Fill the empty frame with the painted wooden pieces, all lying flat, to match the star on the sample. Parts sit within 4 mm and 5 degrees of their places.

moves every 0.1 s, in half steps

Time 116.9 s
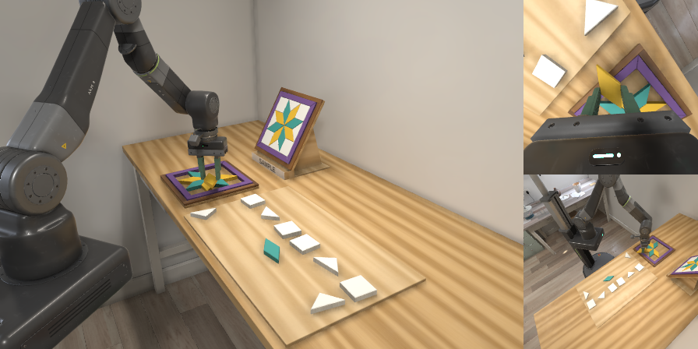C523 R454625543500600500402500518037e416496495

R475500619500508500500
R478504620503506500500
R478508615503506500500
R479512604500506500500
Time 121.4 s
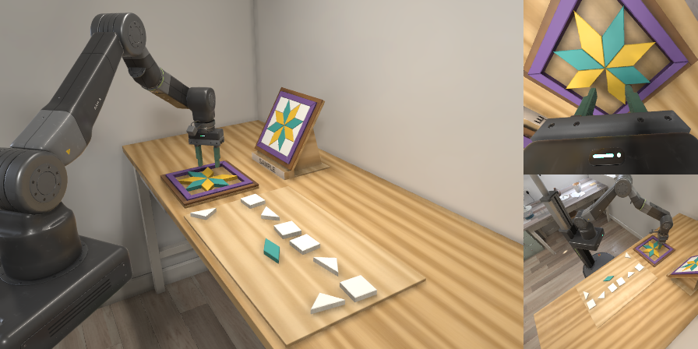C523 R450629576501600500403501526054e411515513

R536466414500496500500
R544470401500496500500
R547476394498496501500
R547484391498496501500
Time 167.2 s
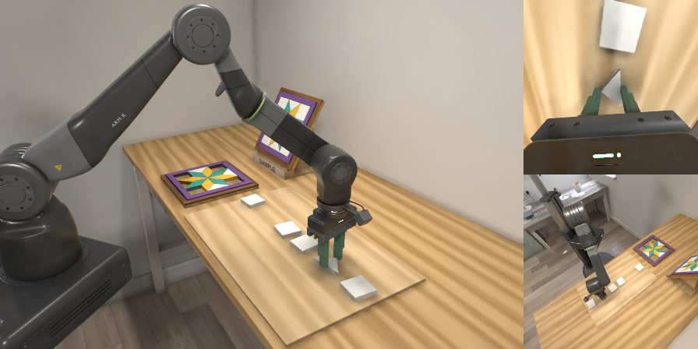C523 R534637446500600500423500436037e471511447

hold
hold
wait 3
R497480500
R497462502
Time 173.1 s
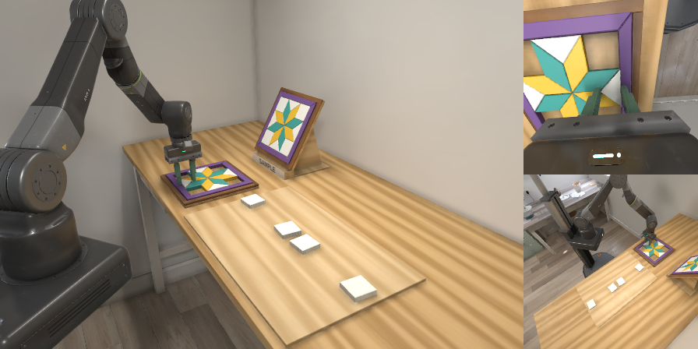C523 R432636559500600500413500451037e403505509

R500500497500500500509
hold
hold
hold
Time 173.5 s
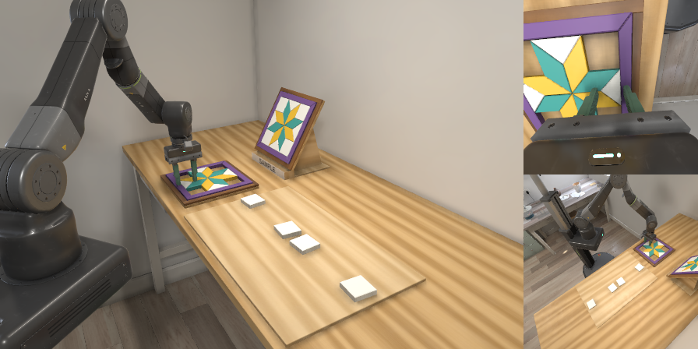C523 R432636559500600500413500451046e403505509

hold
R500498500
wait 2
R499496498
R499482498
R502468496500502500524
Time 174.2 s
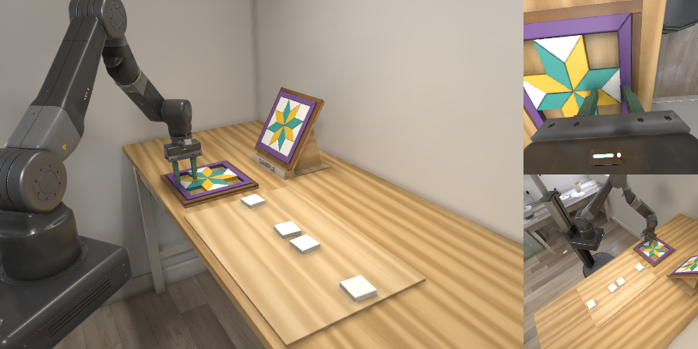C523 R432634559500600500413500451046e403504508

R516462481500508500500
R531460465500518500500
R552464445500530500500
R569468428500536500500
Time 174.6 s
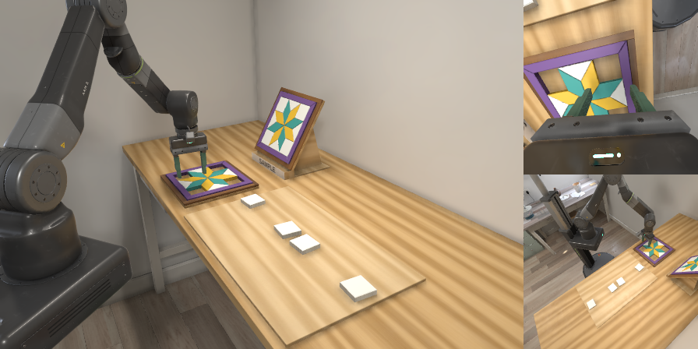C523 R440626550500600500406500466070e406498501

R582474416500540500500
R587480409500540500500
R588490406500540500500
R586496408500540500500
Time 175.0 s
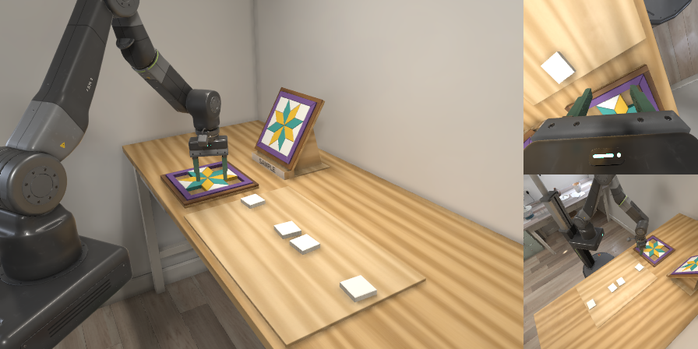C523 R459623530500600501400500496070e417492490

R586498408500540500500
R587498409499538498500
R588498406499538498500
R586498408499540498500
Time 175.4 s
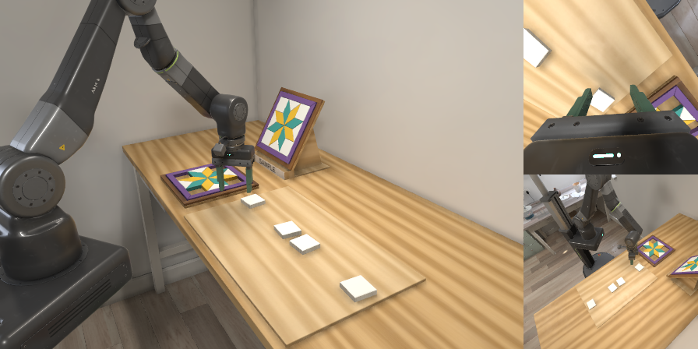C523 R479623510500600501403500526070e429491481

R586498408499540498500
R587500409500540500500
R586502408500540500500
R586502408497538500500
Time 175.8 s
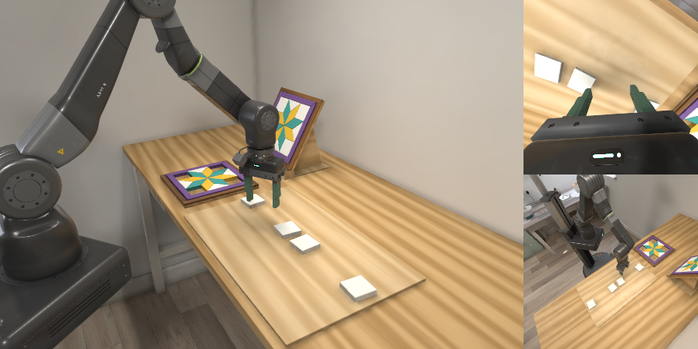C523 R498623490500600501416499554070e442492471

R586506408497538500500
R584514412499540498500
R576520420500540497500
R562522432499538498500
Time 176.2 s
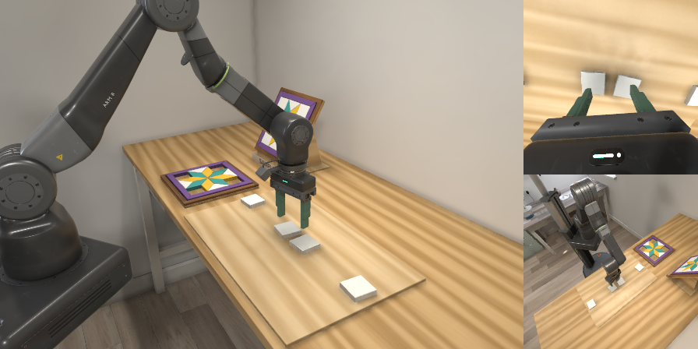C523 R516627471500600500436500577070e454498461

R544526451500530500500
R526528468500520500500
R511522485499510498500
R502514496
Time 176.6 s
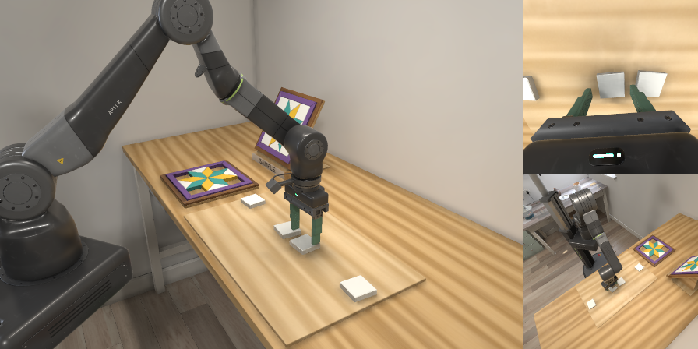C523 R522632466499600500446500584070e461504458

R497508500
R497504500
hold
hold
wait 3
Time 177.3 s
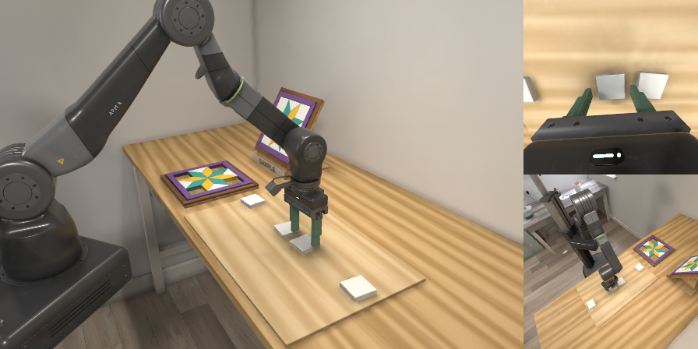C523 R521634466500600500446500584070e462504458

R497498500
R496498501
hold
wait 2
R498510501
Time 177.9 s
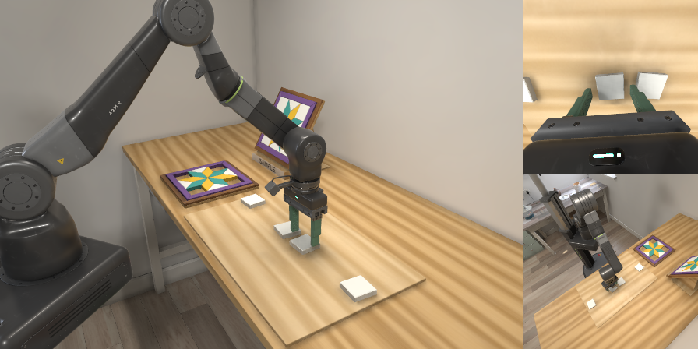C523 R521634466500600500446500584070e461504459

R498518501
R497518500
R497510500500502500460
R497502500500502500460
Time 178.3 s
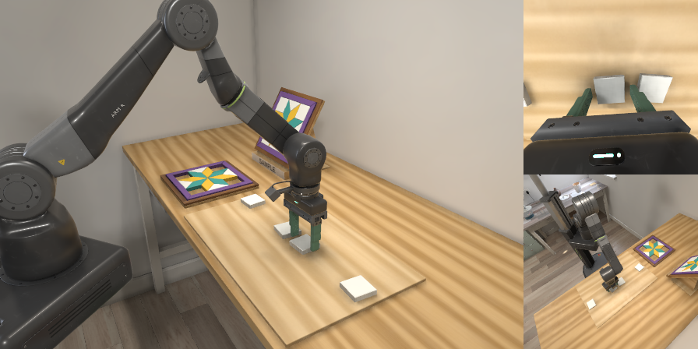C523 R521637466500600500447500585070e463507459

R499498498502500499460
R499498498502498499460
R497498500500500500490
R497498500500500500490
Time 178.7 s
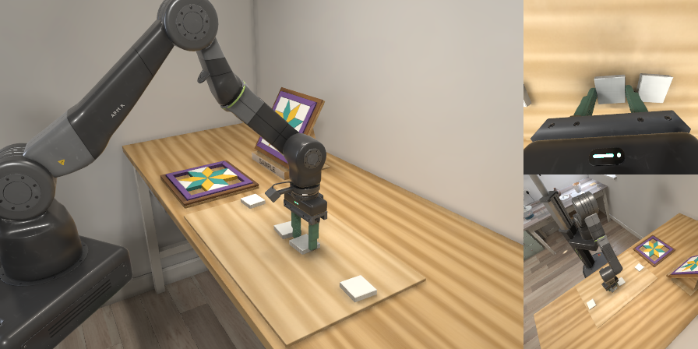C523 R521637466500600500447500585053e463507459

R497498500500500500490
hold
hold
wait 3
R499480498
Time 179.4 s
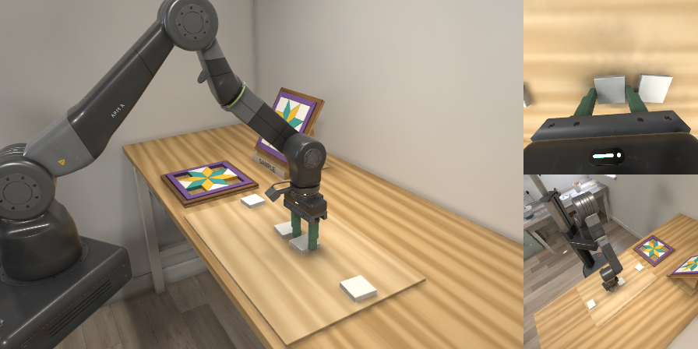C523 R521637466500600500447500585053e463507459

R497462502
R487458517
R477466536
R465470560
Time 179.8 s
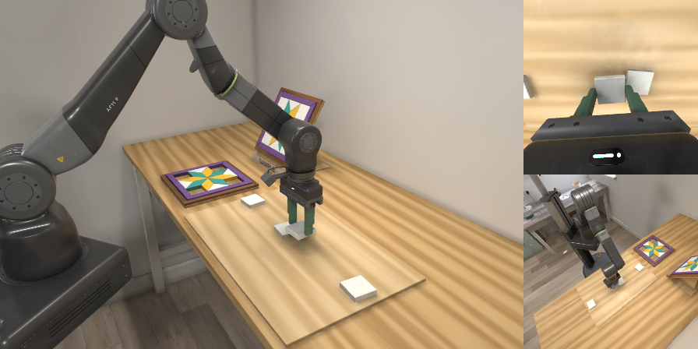C523 R518629472500600500447500585053e458502460

R454474580500502500500
R448480595
R443486601500502500500
R442492604
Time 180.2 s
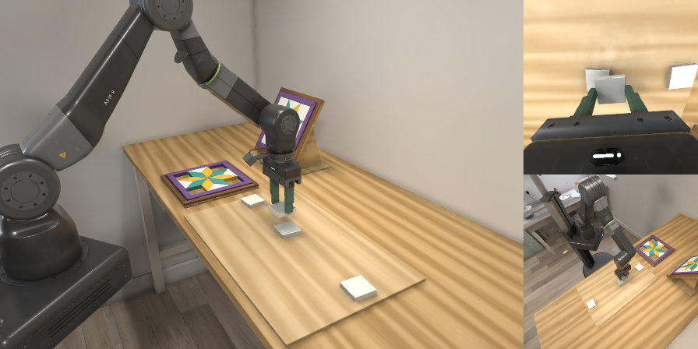C523 R507625493500600499448501585053e449498470

R442496604
R442498604501502502500
R442498604
R442498604
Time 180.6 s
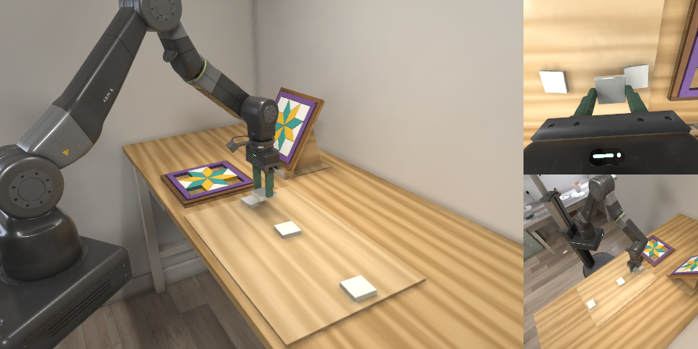C523 R495625516500600499449500586053e441499482

R442498604502502499500
R441498602
R442498604
R442502604
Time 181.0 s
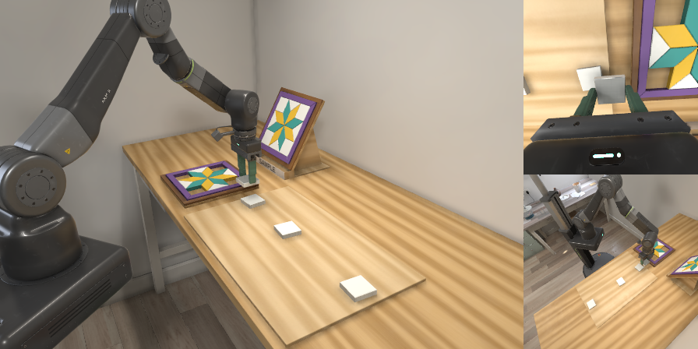C523 R482625540500600500450500586053e432503493

R444508600501502502500
R450510591
R456514576502502499500
R470518554
